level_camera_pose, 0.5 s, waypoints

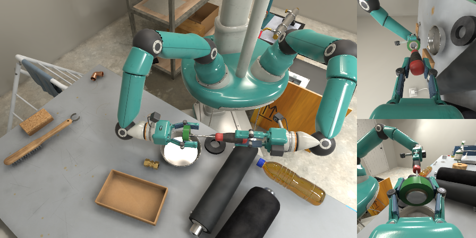R 53 666 403, 99 -5 -13, -13 1 -99, 58. L 195 653 383, -97 17 18, 16 98 -10, 30. Camera 814, 0 82 57, 100 0 0
R513666351599495487487501401058 L549663346403517518516598490030

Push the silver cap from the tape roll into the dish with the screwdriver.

R513666351599495487487501401048 L545664346403516518515598490000
